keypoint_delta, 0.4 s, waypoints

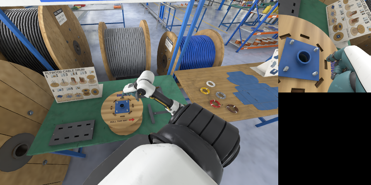R -66 532 377, -1 100 0, -96 -1 27, 71, tips 15 -12 123, 15 104 124, 6 43 75, -10 41 66, -22 40 59. Base. Head -41 51. Camera 1546, 0 78 63, 100 0 0

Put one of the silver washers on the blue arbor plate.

R523513531468500492525501491t500521495i500482495m500500501r500500500l501500499 B500500500
